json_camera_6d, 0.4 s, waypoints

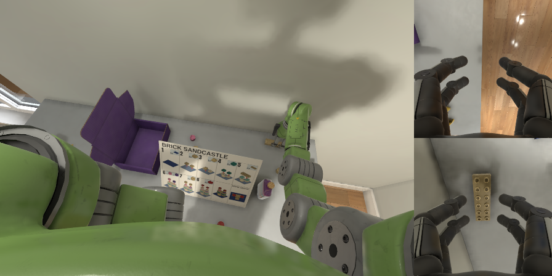R 381 9 920, 0 46 89, -27 86 -44, 46, tips 18 -31 146, 18 31 147, -18 31 147, -18 -31 147. L -496 275 602, 0 46 89, -17 88 -45, 46, tips 18 31 147, 18 -31 147, -18 -31 147, -18 31 147. Base. Camera 882, 0 -45 -89
{"right": {"position": [0.381, 0.009, 0.920], "rotation": [0.963, 0.240, -0.120, -0.268, 0.857, -0.441], "gripper": 0.046, "thumb": [0.018, -0.031, 0.146], "index": [0.018, 0.031, 0.147], "middle": [-0.018, 0.031, 0.147], "ring": [-0.018, -0.031, 0.147]}, "left": {"position": [-0.496, 0.275, 0.602], "rotation": [0.985, 0.156, -0.079, -0.175, 0.876, -0.449], "gripper": 0.046, "thumb": [0.018, 0.031, 0.147], "index": [0.018, -0.031, 0.147], "middle": [-0.018, -0.031, 0.147], "ring": [-0.018, 0.031, 0.147]}, "base": [0.000, 0.000, 0.000]}

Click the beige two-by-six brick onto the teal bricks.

{"right": {"position": [0.382, 0.024, 0.952], "rotation": [0.963, 0.240, -0.120, -0.268, 0.859, -0.437], "gripper": 0.046, "thumb": [0.018, -0.031, 0.146], "index": [0.018, 0.031, 0.146], "middle": [-0.018, 0.031, 0.147], "ring": [-0.018, -0.030, 0.146]}, "left": {"position": [-0.496, 0.274, 0.602], "rotation": [0.985, 0.156, -0.079, -0.175, 0.877, -0.448], "gripper": 0.046, "thumb": [0.018, 0.030, 0.146], "index": [0.018, -0.031, 0.147], "middle": [-0.018, -0.031, 0.147], "ring": [-0.018, 0.031, 0.147]}, "base": [0.000, 0.000, 0.000]}
